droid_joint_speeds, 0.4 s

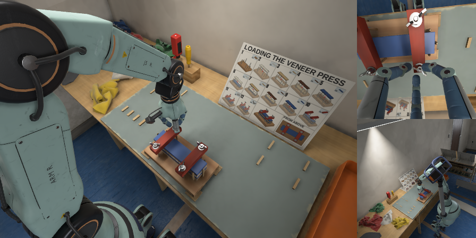R joints -6 7 120 -2 44 -45, 374 39 163, 0 0 -100, 61 79 0, 24, tips 0 -20 147, 18 11 147, -17 9 146. Torso joints 262. Base. Camera 91 -270 741, 43 43 -79, 64 -76 -7

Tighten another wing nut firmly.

[0.02, 0.02, -0.09, 0.01, 0.08, -2.15, 0.83, 0.000, 0.000, 0.000, 0.000, 0.000, 0.000, 0.000, 0.000, 0.000, 0.000, 0.000, 0.000, 0.000]
